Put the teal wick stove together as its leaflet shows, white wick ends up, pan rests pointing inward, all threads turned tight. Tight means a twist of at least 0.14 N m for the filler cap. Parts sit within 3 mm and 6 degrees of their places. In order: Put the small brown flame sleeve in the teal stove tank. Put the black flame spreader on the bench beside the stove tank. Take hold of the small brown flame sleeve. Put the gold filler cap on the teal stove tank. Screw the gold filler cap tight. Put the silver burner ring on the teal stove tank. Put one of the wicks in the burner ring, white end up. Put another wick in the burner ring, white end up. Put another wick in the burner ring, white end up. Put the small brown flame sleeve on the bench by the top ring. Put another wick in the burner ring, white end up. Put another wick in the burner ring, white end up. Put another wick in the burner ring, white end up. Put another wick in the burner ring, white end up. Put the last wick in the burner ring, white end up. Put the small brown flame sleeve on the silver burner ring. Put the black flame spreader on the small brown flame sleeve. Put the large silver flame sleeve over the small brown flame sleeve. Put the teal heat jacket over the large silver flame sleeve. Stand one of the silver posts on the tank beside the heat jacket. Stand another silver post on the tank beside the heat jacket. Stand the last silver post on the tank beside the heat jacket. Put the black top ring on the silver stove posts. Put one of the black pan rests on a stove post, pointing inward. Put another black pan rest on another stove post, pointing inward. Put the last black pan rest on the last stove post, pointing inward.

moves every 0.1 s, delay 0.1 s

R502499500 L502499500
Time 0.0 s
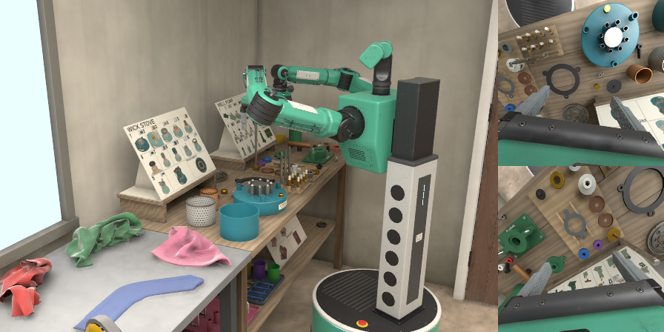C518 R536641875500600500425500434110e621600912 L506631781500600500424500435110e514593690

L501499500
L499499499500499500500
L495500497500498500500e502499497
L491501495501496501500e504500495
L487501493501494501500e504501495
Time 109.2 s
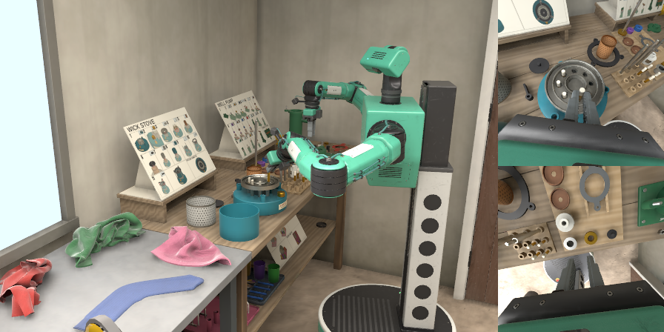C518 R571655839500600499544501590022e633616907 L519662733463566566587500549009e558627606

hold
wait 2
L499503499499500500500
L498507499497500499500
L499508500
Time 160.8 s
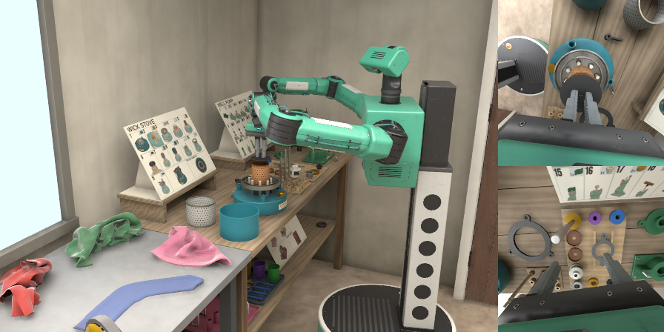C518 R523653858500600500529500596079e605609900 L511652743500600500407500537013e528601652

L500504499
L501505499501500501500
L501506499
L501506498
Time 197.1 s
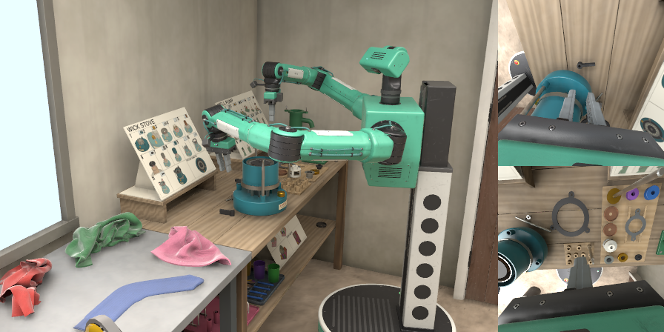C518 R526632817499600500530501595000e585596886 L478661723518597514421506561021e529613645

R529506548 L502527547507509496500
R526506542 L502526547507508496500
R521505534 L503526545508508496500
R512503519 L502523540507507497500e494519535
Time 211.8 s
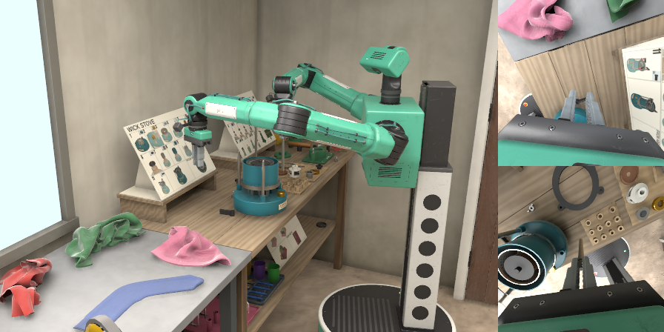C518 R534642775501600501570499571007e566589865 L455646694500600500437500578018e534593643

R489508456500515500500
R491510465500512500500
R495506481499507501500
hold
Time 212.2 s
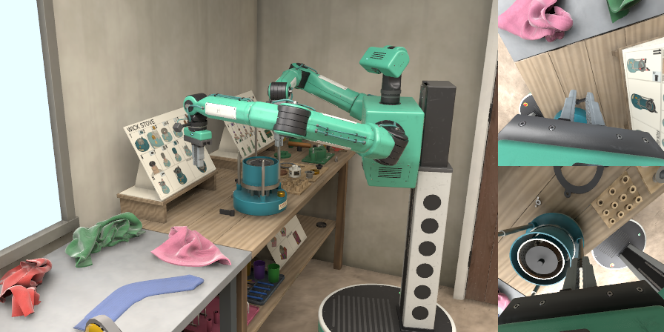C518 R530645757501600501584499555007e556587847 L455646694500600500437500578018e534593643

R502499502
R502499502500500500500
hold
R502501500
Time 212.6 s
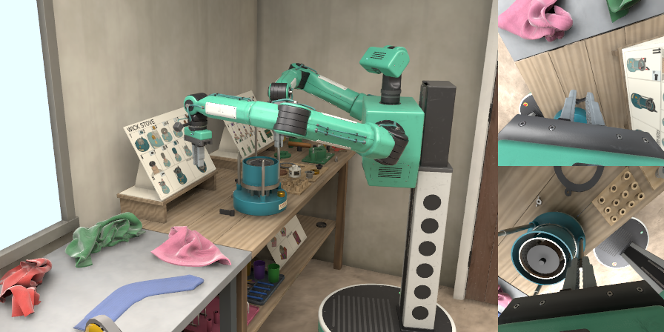C518 R530645757500600500584500554007e555587846 L455646694500600500437500578018e534593643

R503502501
R503504501
R502507501
R501510501
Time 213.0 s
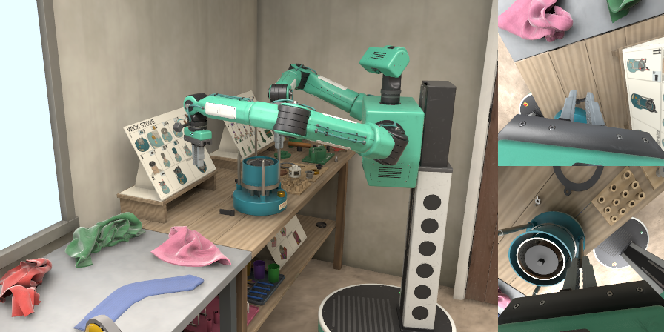C518 R530647757500600500584500554007e555587846 L455646694500600500437500578018e534593643

R501513501
R501513501
R501511501
R502506501
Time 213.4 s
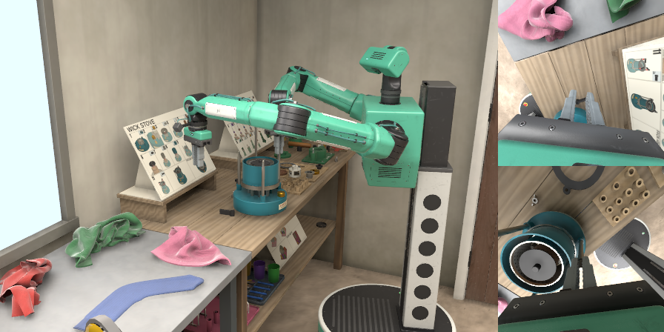C518 R530653757500600500584500554007e554590846 L455646694500600500437500578018e534593643

hold
hold
R501499501
R501499501500500500511
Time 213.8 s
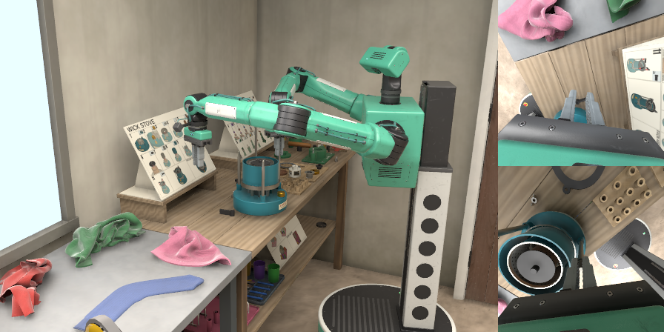C518 R530654757500600500584500554007e554591846 L455646694500600500437500578018e534593643

hold
hold
hold
R501497501
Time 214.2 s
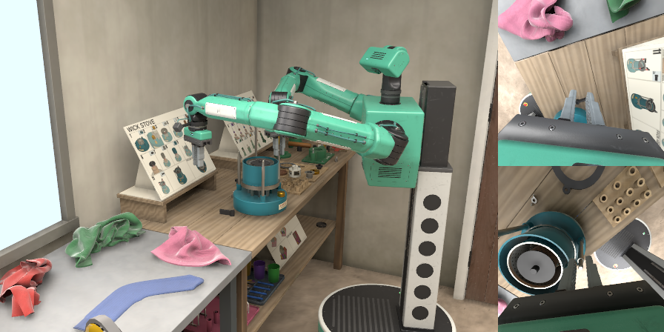C518 R530654757500600500584500554018e554591846 L455646694500600500437500578018e534593643

R499487503
R497477505500500500503
R493479510
R488489516500500500503
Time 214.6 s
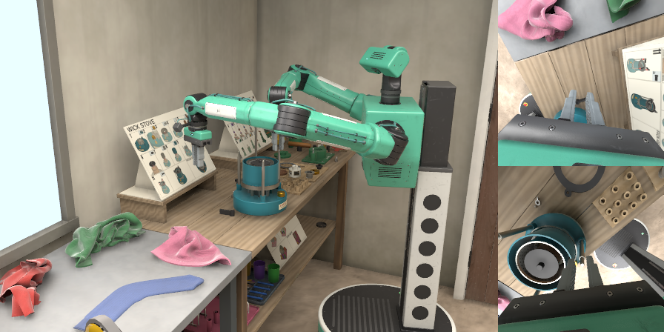C518 R529647758500600500584500554021e555589847 L455646694500600500437500578018e534593643

R481504523e504505512
R476517529500500500503
R475527531
R476532530500500500503
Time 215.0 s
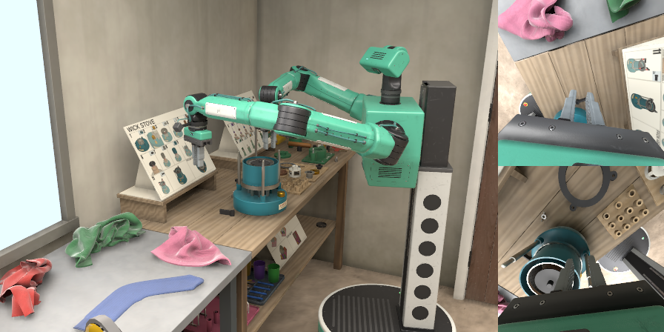C518 R519651769501600500584499554026e557590852 L455646694500600500437500578018e534593643

R477535529
R477536528
R478537527
R478538527501501501505
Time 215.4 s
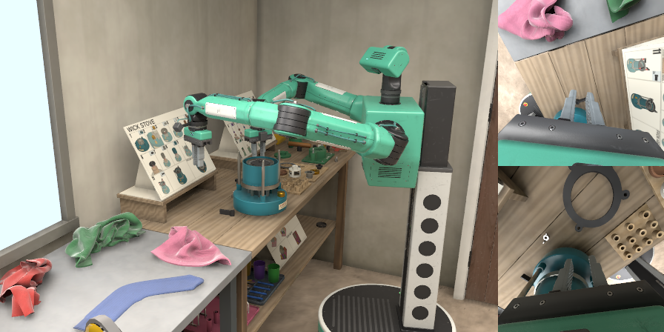C518 R508667781501600500584499554029e557600859 L455646694500600500437500578018e534593643

R479539526
R479539525
R479539525
R480539525500500501504
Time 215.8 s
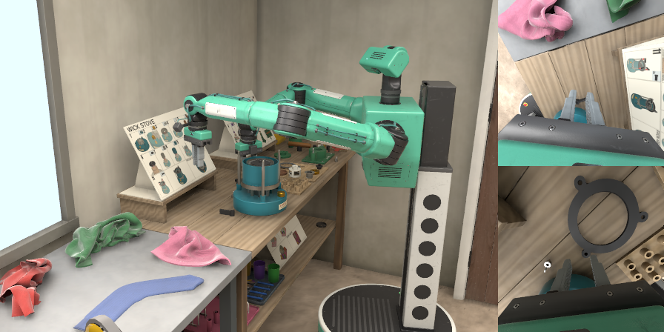C518 R498684792501600501584499554034e557610861 L455646694500600500437500578018e534593643

R483535522
R486528517
R493516510
hold
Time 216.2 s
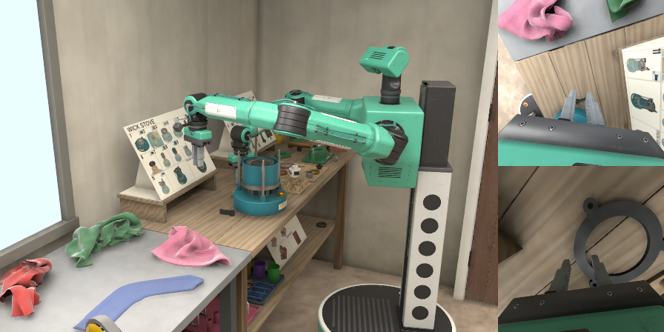C518 R491699800501600500584499554038e556620862 L455646694500600500437500578018e534593643

hold
hold
hold
hold
R501508500e497504496
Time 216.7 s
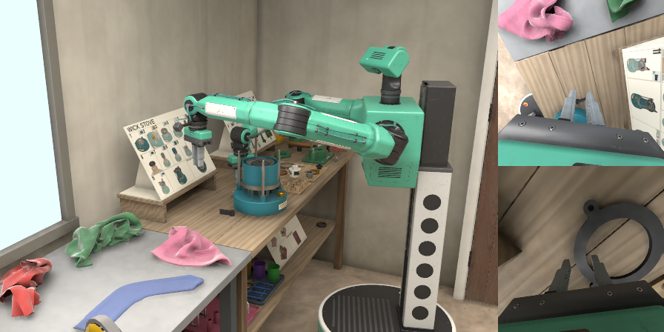C518 R491699801500600501584500554038e556620862 L455646694500600500437500578018e534593643

R501515500499500500500e497508496
R500512500e498508497
Re499503498
hold
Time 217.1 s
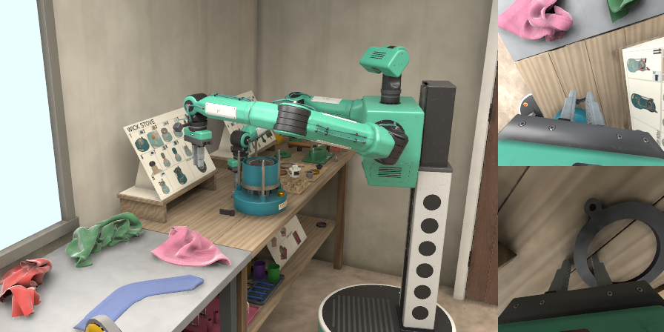C518 R490704801500600500584500554038e556622862 L455646694500600500437500578018e534593643

hold
hold
R501500500500500500462
hold
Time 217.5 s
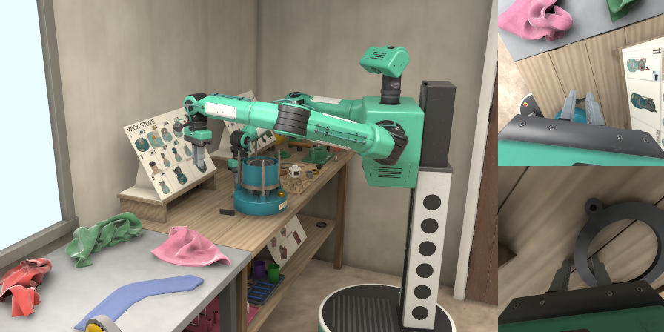C518 R490703801500600500584500554038e556622862 L455646694500600500437500578018e534593643

hold
hold
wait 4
R502498501
hold
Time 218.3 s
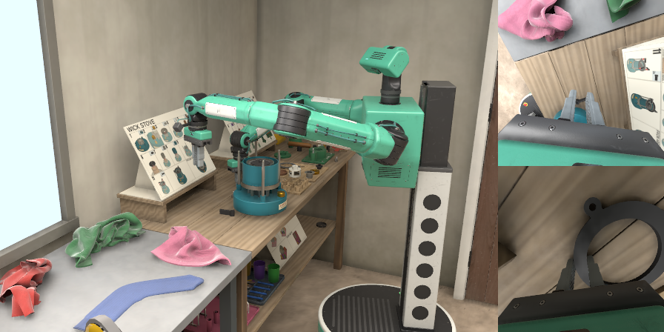C518 R490704800500600500584500554022e556622862 L455646694500600500437500578018e534593643

hold
hold
R501483500
R501466499
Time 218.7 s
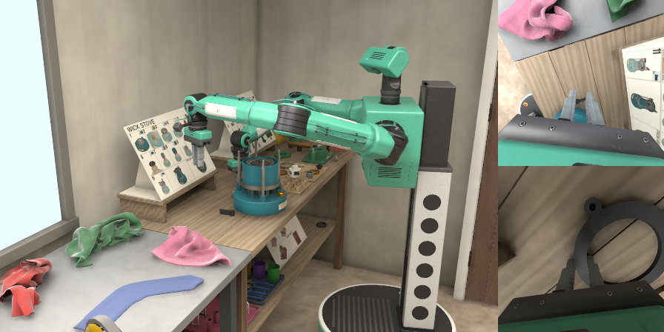C518 R491704801500600500584500554022e556622862 L455646694500600500437500578018e534593643

R501453497
R502448493
R502447489500499500500
R502448485
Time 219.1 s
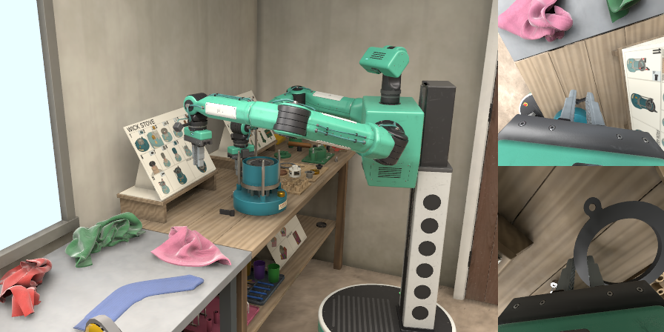C518 R491686799500600500584500554022e557613863 L455646694500600500437500578018e534593643

R503451481500499500500
R503453476500499500500
R504456471501498499500
R504459467501498499500
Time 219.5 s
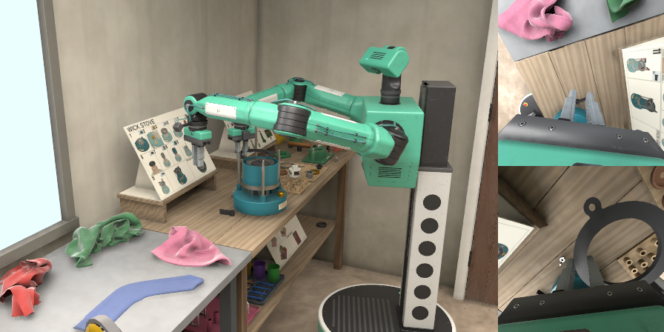C518 R492664791499600499583501555022e556603859 L455646694500600500437500578018e534593643

R504463462500498500500
R505468458500497500500e490482468
R506474455500497500500
R506478453500497500500
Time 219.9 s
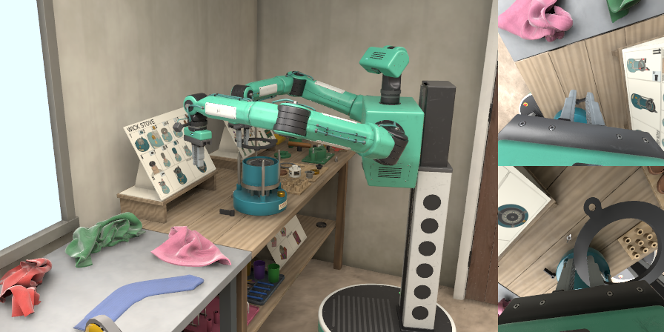C518 R493649775500600500581500558022e553595847 L455646694500600500437500578018e534593643

R506485451500497500500
R506491450500497500500
R506497449500497500500
R506502450500497500500
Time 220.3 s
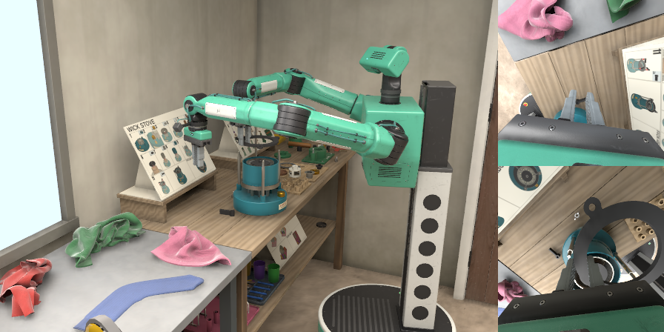C518 R496642753500600500579500562022e548591830 L455646694500600500437500578018e534593643

R506506456
R505508466500498500500
R504505482
R503501495
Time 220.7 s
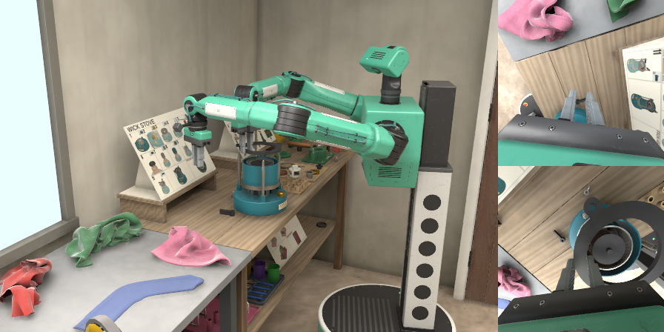C518 R497645733500600501576500564022e545592813 L455646694500600500437500578018e534593643

hold
hold
hold
hold
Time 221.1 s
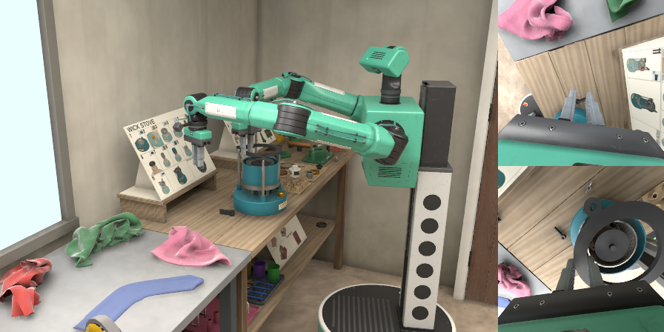C518 R498645732500600500576500565022e545592812 L455646694500600500437500578018e534593643

R501500500500501499500
R500502500
R500504501
R501506501
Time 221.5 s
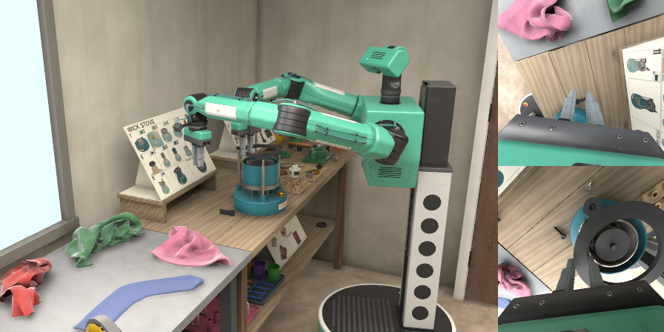C518 R497646731501600500577499564022e545593812 L455646694500600500437500578018e534593643

R502509501
R502512501
R501512501
R501511501
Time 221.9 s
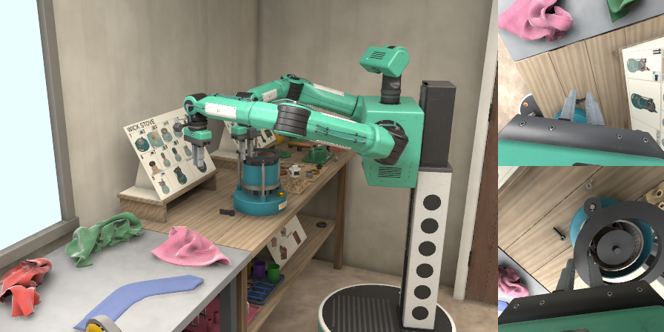C518 R497651731501600500577499564022e544595812 L455646694500600500437500578018e534593643

R502506501
hold
hold
hold
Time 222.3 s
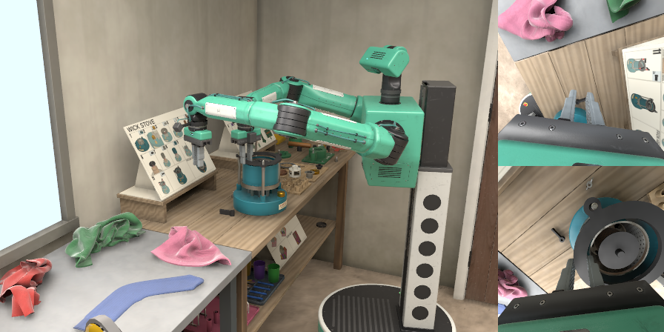C518 R497654731501600500577499564022e544597812 L455646694500600500437500578018e534593643

R501500501500500500510
hold
hold
hold
R502494503
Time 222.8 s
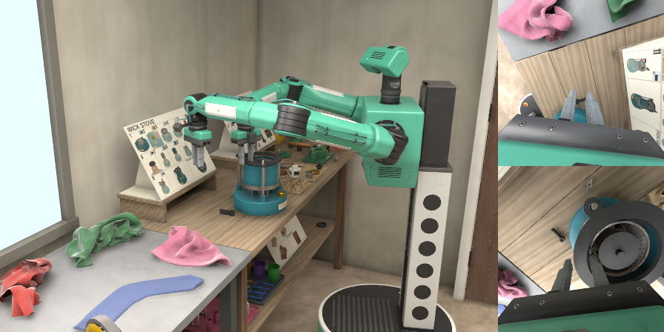C518 R497654732501600500577499564032e544597812 L455646694500600500437500578018e534593643

R504485506500501500500
R508481515500502500500
R513484529500504500500
R518489541500505500500
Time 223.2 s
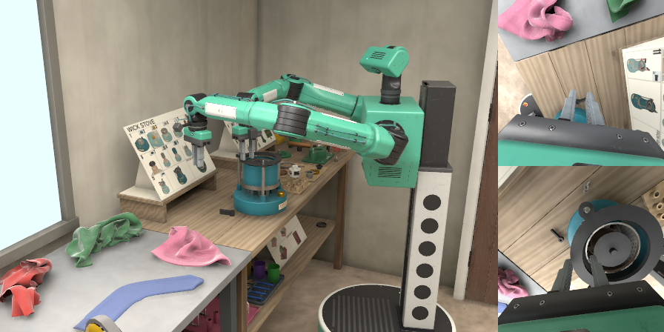C518 R499650734501600500578499563032e545594815 L455646694500600500437500578018e534593643

R521494547500506500500
R523497550500506500500
R524500551500506500500
R524502551500507500503
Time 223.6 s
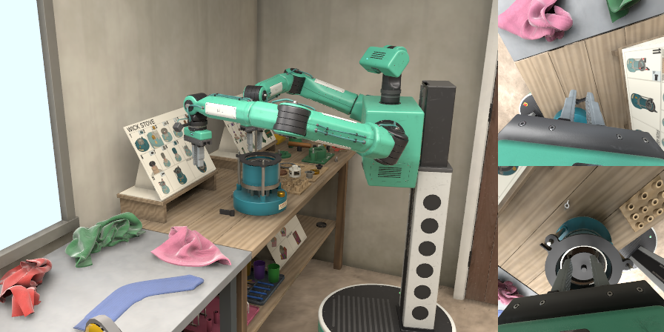C518 R507647754500600500583500556032e550591836 L455646694500600500437500578018e534593643

R523502551500507499500
R523503551500506499500e525501545
R523504551500506499500
R523505551501506500500
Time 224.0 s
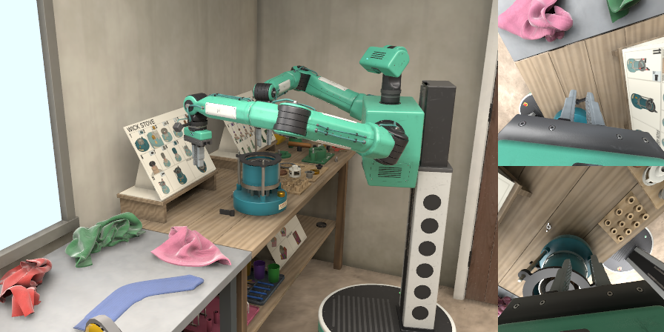C518 R516648776500600500588500548035e560591858 L455646694500600500437500578018e534593643

R523505551501506500500
R523505550500506499500
R523506550500507499500
R523507550501507500503
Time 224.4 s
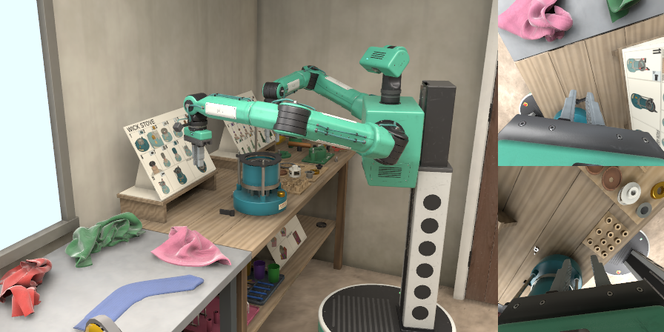C518 R526651798500600500592500539035e575593877 L455646694500600500437500578018e534593643

R523506549501506500500e540511532
R523506549500506500500e543510529
R523507550500506499500
R523507550501506499500
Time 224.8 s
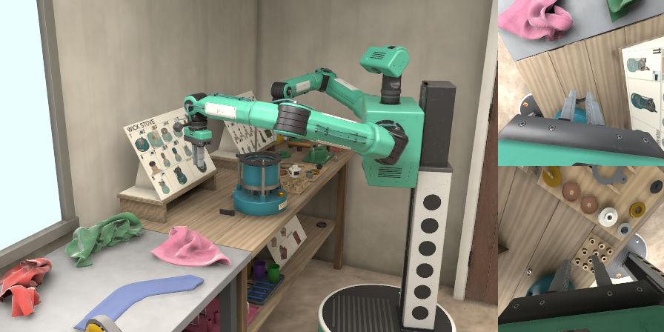C518 R535654820500600500595500530038e593598893 L455646694500600500437500578018e534593643

R523508549501506500500
R522508548500506500500
R523508549500506500500
R523508549501506500503
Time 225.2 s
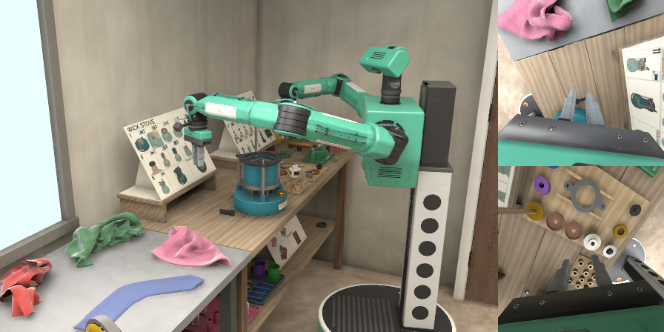C518 R545658841500600499598500521038e615607903 L455646694500600500437500578018e534593644

R523508549501507500500
R522509548501507499500
R522509548501506499500
R522509548501506500500
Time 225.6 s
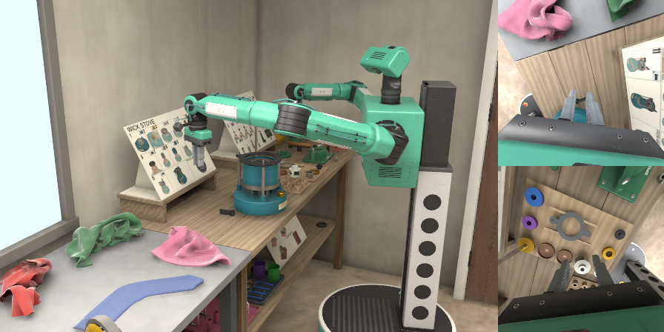C518 R554662863500600500599500511041e636617907 L455646694500600500437500578018e534593644

R523509548501506500500
R523510548501506500500
R522511548500506500500
R522510548500506500503e528513494
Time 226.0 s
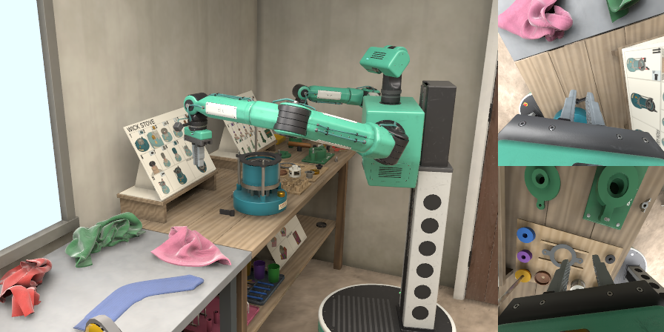C518 R564666885500600500600500502041e653624907 L455646695500600500437500578018e534593644

R523510548501506500500e524513494
R523511548501506500500e522513494
R522512547501506500500
R522512547501506500500
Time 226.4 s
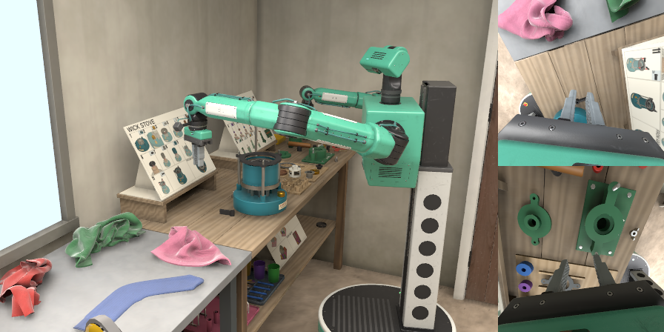C518 R573672906500600499600500493044e665630904 L455645695500600500437500578018e534593644

R523512547501506500500
R522513547501506500500
R522514546501506500500e505504498
R521515546501506500500e502504499
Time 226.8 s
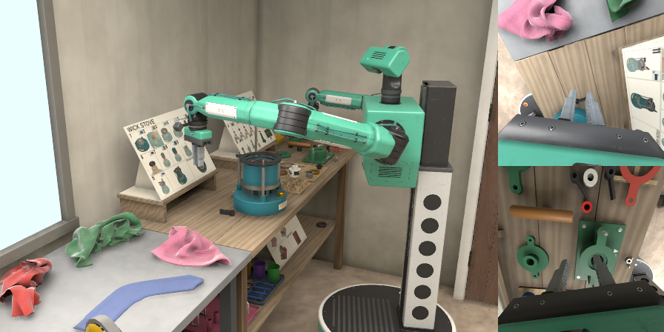C518 R582678927500600499599500484044e672632902 L455646695500600500437500578018e534593644

R521516546501506500500e499502500
R519516541501506500500
R515516532501505500500
R509518520
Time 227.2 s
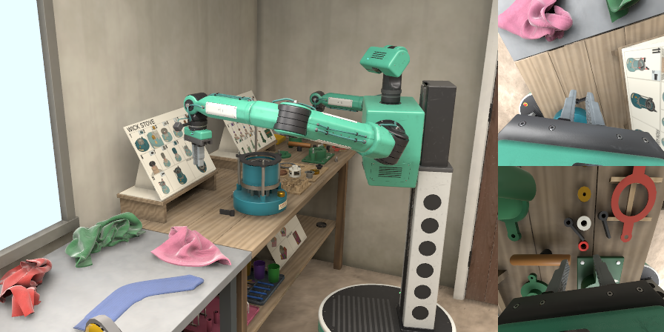C518 R591686948500600499597500475044e672633902 L455645695500600500437500578018e534593644

R504523508
R501520502
R501509499
hold
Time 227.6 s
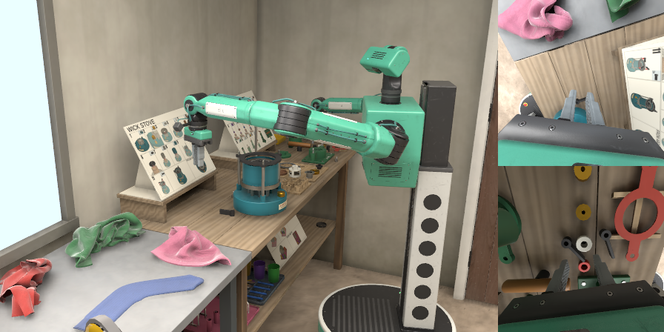C518 R593695953501600500596499473044e671632903 L455646695500600500437500578018e534593644

R500498499
L501499499
R500502499500501501500
R500509499
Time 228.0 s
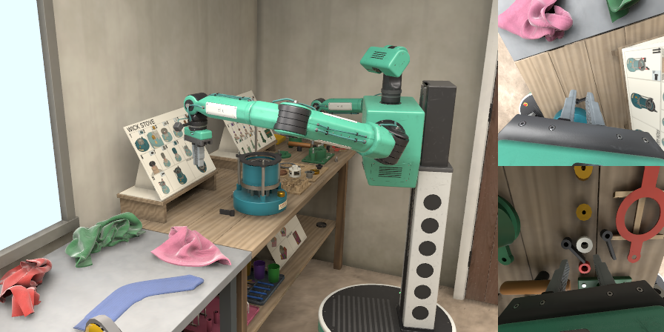C518 R593696953500600500596500473044e671632903 L455646695500600500437500578018e534593644

R500514499500500501500
R500514499
R498510500
R494504501
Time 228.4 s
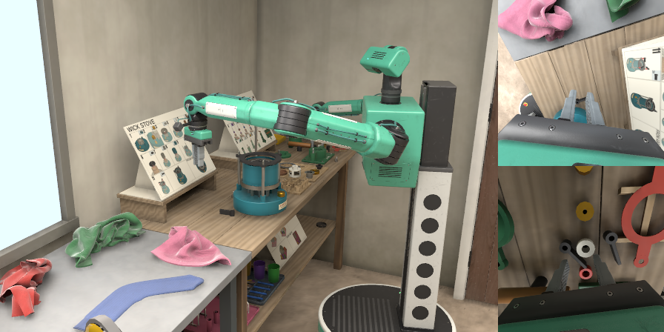C518 R593701953499600500596501472044e671631903 L455646695500600500437500578018e534593644

R492500501
R492498501
R494498501
hold
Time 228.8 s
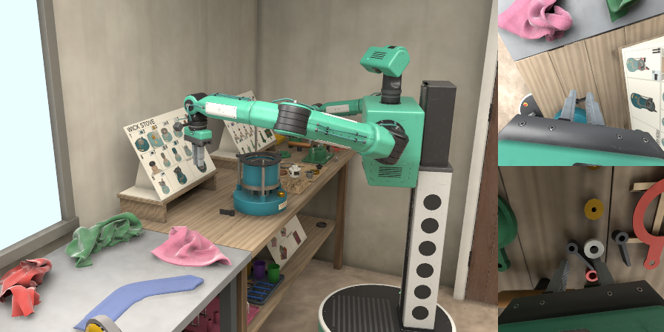C518 R590703954499600500596501472044e667630904 L455646695500600500437500578018e534593644

hold
R501498499500500500460
R500498499500500500460
R500498499500500500471
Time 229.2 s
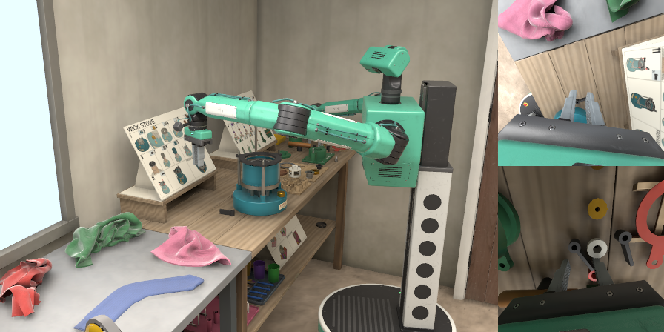C518 R589703954499600500596501472029e666630904 L455646695500600500437500578018e534593644

hold
hold
R501499499
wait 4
R501499498
hold
hold
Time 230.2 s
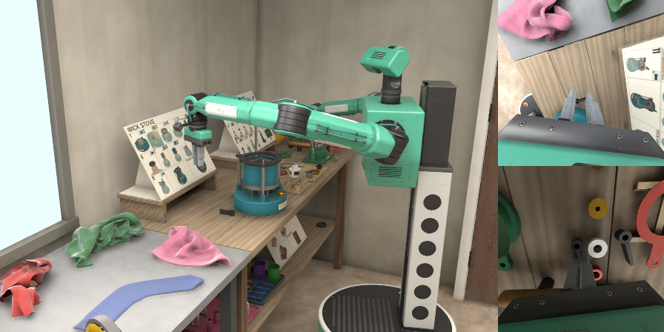C518 R589702954499600499596501472005e666630904 L455646695500600500437500578018e534593644

hold
R500482499e501505499
R500465498
R500460497
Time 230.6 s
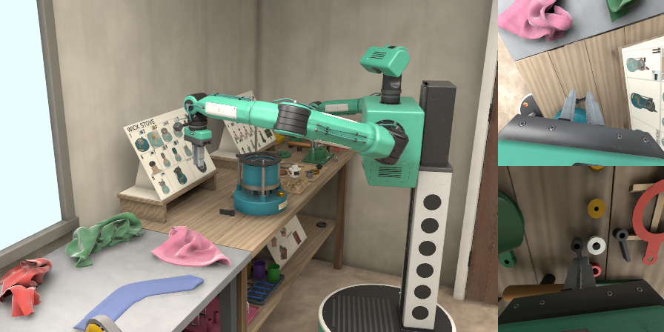C518 R589698954499600500596501472005e667631904 L455646695500600500437500578018e534593644

R499465494500499500500
R492472482500496500500
R487479469500494500500
R482482459500492500500
